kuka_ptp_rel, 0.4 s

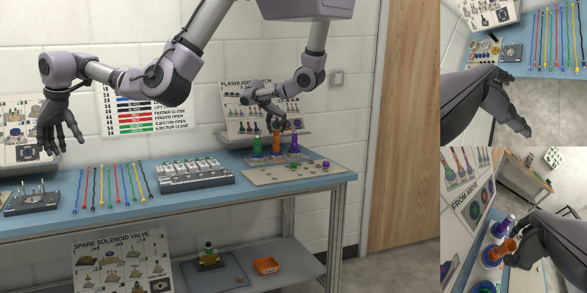R joints 8 13 68 -13 -103 134, 345 -466 1008, 0 0 -100, -75 -66 0, 23, tips 15 20 124, 23 73 125, 5 43 72, -11 41 63, -27 39 56. L joints 17 27 85 26 -87 3, 492 451 1140, -37 -5 -93, -93 -7 37, 96, tips 15 12 123, 26 -105 124, 5 -106 125, -16 -106 122, -40 -102 103. Torso joints 780. Base. Camera -441 945 1402, 60 -75 -28, -79 -61 -3

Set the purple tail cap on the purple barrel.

R: PTP_REL {A1 -1.17, A2 0.60, A3 3.88, A4 0.53, A5 -2.43, A6 -1.10}
R: GRIP(31.9)
R: SET_thumb({thumb_x -0.1, thumb_y -5.7, thumb_z 0.0})
R: SET_index({index_x 0.6, index_y 5.3, index_z 0.0})
R: SET_ring({ring_x 0.1, ring_y -0.5, ring_z 1.4})
R: SET_little({little_x 0.2, little_y -0.7, little_z 1.0})
